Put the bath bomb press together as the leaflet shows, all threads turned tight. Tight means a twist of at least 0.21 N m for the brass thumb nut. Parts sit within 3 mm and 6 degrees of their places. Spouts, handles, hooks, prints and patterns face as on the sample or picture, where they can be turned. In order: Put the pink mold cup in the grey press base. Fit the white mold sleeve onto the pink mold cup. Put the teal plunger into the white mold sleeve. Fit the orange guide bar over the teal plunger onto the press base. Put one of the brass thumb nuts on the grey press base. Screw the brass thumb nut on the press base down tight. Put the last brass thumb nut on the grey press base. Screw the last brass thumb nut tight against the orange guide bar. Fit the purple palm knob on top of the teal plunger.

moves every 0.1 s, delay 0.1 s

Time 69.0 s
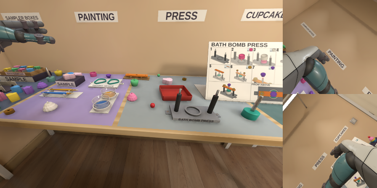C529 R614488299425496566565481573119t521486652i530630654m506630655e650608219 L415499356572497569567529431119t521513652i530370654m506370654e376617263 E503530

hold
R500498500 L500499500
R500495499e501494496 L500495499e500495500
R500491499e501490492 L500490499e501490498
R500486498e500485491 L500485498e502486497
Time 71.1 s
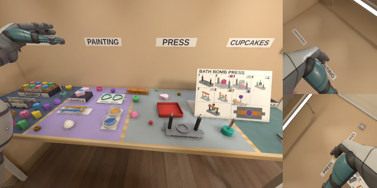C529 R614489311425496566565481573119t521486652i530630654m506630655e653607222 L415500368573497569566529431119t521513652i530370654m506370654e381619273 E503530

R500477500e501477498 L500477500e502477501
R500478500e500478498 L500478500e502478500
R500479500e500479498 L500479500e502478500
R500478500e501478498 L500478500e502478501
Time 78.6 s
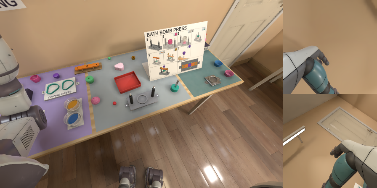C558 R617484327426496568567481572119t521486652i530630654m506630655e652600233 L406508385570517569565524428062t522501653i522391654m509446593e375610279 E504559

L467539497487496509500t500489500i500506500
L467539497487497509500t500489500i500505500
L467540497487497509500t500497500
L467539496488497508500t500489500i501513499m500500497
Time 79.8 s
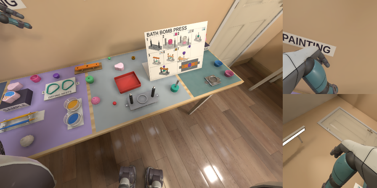C558 R617484327426496568567481572119t521486652i530630654m506630655e652600233 L364562379547569555569510429043t522486653i521398655m509446593e356607247 E504559

L469542494490497507500
L469542493490497507500
L470541493490497507500
L470542493491497507500
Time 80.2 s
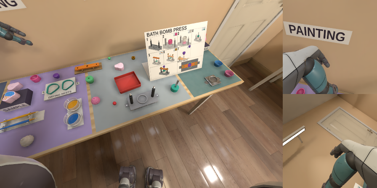C558 R617484327426496568567481572119t521486652i530630654m506630655e652600233 L351580375538581546571506430043t522486653i521398655m509446593e354607239 E504559

L469541492491497506500
L469542492491497506500
L469541492491497506500
L470543492491497506500
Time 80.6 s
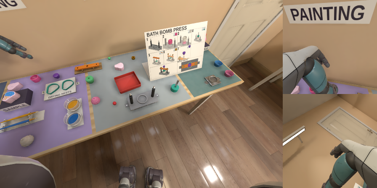C558 R617484327426496568567481572119t521486652i530630654m506630655e652600233 L338598371529589536574503432043t522486653i521398655m509446593e353607233 E504559

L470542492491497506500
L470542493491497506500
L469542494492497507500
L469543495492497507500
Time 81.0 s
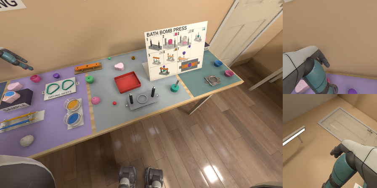C558 R617484327426496568567481572119t521486652i530630654m506630655e652600233 L324616367520595525576501435043t522486653i521398655m509446593e352606230 E504559

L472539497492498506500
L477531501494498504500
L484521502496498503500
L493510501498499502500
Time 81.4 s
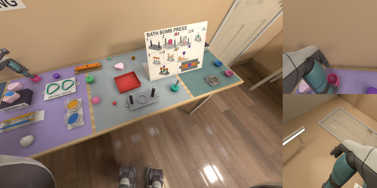C558 R617484327426496568567481572119t521486652i530630654m506630655e652600233 L314630367514598517578500437043t522486653i521398655m509446593e351605231 E504559

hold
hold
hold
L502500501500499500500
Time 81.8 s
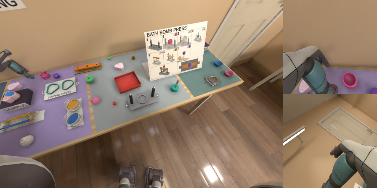C558 R617484327426496568567481572119t521486652i530630654m506630655e652600233 L314630367513598516578500437043t522486653i521398655m509446593e351604231 E504559

L512501505500496500500
L523502509500492500500
L532503512500489500500
L534503514500488500500
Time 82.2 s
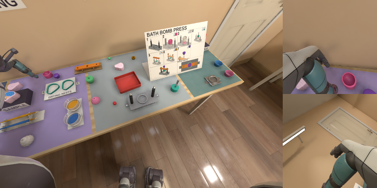C558 R617484327426496568567481572119t521486652i530630654m506630655e652600233 L322631370511598518584500445043t522486653i521398655m509446593e354608235 E504559

L524511510499492500500
L511518505t500497500i500501500e506506504
L502521502t500494500i500504500e504505499
L500519501i500508500e504505498
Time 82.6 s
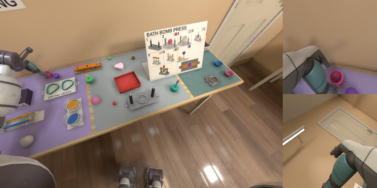C558 R617484327426496568567481572119t521486652i530630654m506630655e652600233 L328637373510598518587500451040t522484653i521400655m509446593e357611238 E504559

L500512501t500495500i500505500e503504499
Lt500496500i500505500e501501499
Li500503500
Lt500497500i501505500
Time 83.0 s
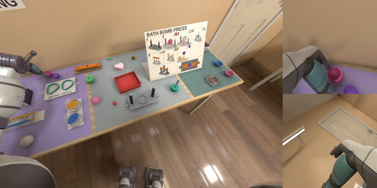C558 R617484327426496568567481572119t521486652i530630654m506630655e652600233 L328640373510598518587500451032t521478653i521406655m509446593e358612238 E504559

Lt500496500i501507500
Lt500496500i501507500
Lt500496500i500507500
Lt500496500i500507500
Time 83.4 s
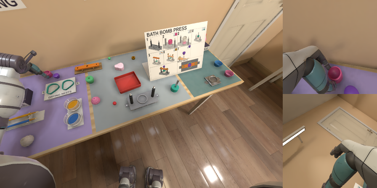C558 R617484327426496568567481572119t521486652i530630654m506630655e652600233 L328640373510598518587500451024t522474653i523414655m509446593e358612238 E504559

Lt500496500i501507500
Lt500499500i501503499
Lt500496499i501505498m500500498
L500499500t500495499i500505498m500501496
